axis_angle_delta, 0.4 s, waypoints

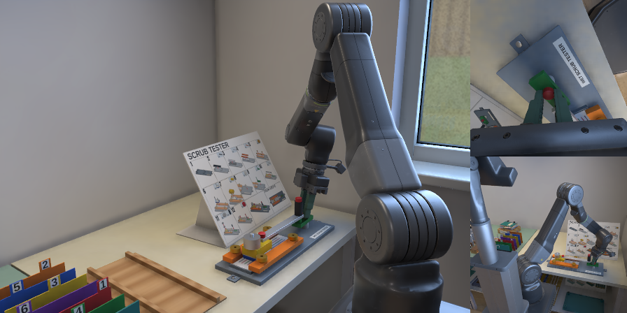R 418 -334 60, 11 18 -98, -86 51 0, 16. Base. Camera -115 690 508, 59 -77 -24, -80 -61 -1

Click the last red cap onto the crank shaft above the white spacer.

position: -0.1 0.2 -1.4; rotation: 0.23 0.97 -0.13 0.3; gripper: 0.0
base: 0.0 0.0 0.0
